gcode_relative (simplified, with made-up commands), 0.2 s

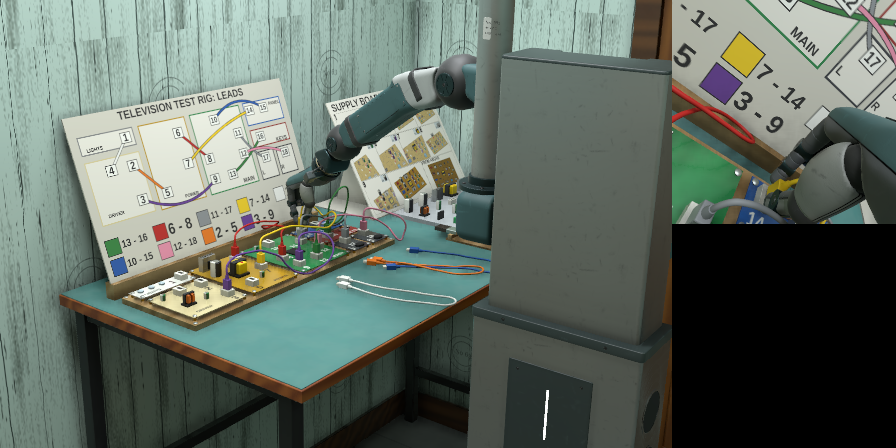R 197 776 54, 3 9 -100, 18 98 9, 1, tips 11 35 124, 17 57 126, 6 45 62. Base. Camera -1331 -526 698, 75 59 -31, 62 -79 0

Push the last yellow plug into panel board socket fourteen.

G91 G1 X2.6 Y1.1 Z-1.2 A-0.3 B0.1 C-0.3 S0.0
